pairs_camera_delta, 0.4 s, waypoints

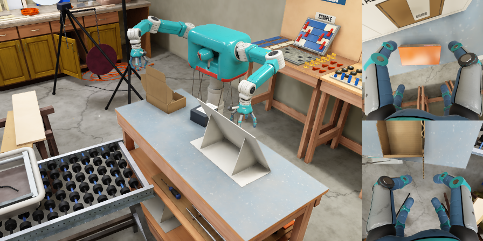R -269 -344 2097, 8 88 47, -99 4 10, 55, tips 0 -34 123, 35 0 123, 0 34 123, -34 0 123. L 337 12 1779, 0 84 54, -89 -24 38, 116, tips 0 65 123, 65 0 123, 0 -65 123, -65 0 124. Base. Camera 1067, 0 -84 -54

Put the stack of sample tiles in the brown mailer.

R: position x=-3 y=+0 z=-1 rotation rx=+0.1 ry=-1.7 rz=-1.0 grip=-1 thumb thumb_x=+0 thumb_y=-1 thumb_z=+0 index index_x=+0 index_y=+0 index_z=+0 middle middle_x=+0 middle_y=+0 middle_z=+0 ring ring_x=+0 ring_y=+0 ring_z=+0 | L: position x=+3 y=+35 z=+19 rotation rx=-0.1 ry=-0.7 rz=-0.5 thumb thumb_x=+0 thumb_y=-2 thumb_z=+0 index index_x=-1 index_y=+0 index_z=+0 middle middle_x=+0 middle_y=+1 middle_z=+0 ring ring_x=+1 ring_y=+0 ring_z=+0 | base forward=+0 left=+0 turn_left=+0.0
